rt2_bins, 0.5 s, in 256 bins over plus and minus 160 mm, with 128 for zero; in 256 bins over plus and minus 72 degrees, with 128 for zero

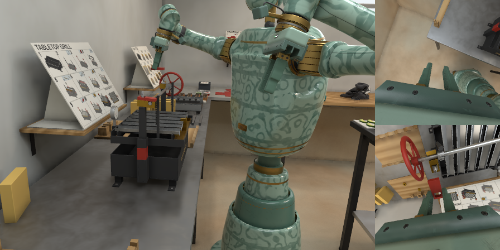R 414 -287 377, 23 -13 -96, 50 87 0, 23. L 400 431 391, 37 0 -93, -32 -94 -13, 28. Base. Camera 837 965 484, -40 -87 -27, -91 41 3

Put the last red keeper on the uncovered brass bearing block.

0 128 131 126 128 128 128 255 128 128 128 128 128 128 191 128 128 128
